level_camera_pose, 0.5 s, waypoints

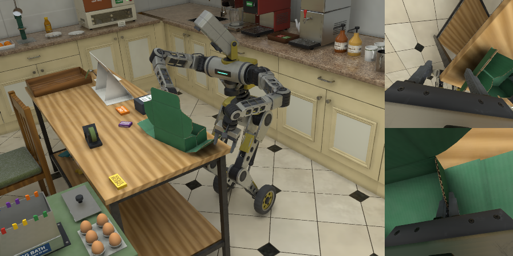R -233 958 1817, -24 94 -25, -72 0 70, 2. L 75 918 1541, -21 95 21, -82 -29 49, 80. Base. Camera 1781, -4 46 88, 100 8 0
R442739704476594475428500570002 L519729635479595521418471549080 B500500500

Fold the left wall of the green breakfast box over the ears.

R442741704477594476428501570000 L505717646485598515426479564080
